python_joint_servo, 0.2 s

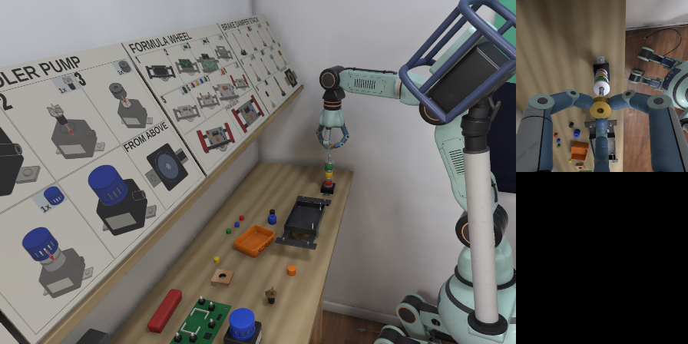R joints -1 6 70 0 90 -165, 497 11 172, 0 1 -100, -97 24 0, 24, tips 0 -22 132, 17 9 132, -16 9 132. Torso joints 26. Base. Camera -139 1116 691, 60 -67 -43, -76 -65 -4
arm.servo_j([-0.024, 0.110, 1.214, 0.000, 1.572, -2.879])
arm.gripper.move(0.024)
arm.move_thumb(0.000, -0.022, 0.132)
arm.move_index(0.017, 0.009, 0.132)
arm.move_middle(-0.016, 0.009, 0.132)
torso.move(0.026)
base.move(0.000, 0.000, 0.000)

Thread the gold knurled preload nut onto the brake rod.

arm.servo_j([-0.023, 0.102, 1.265, 0.000, 1.527, -2.879])
arm.gripper.move(0.009)
arm.move_thumb(0.000, -0.017, 0.129)
arm.move_index(0.009, 0.005, 0.127)
arm.move_middle(-0.009, 0.004, 0.127)
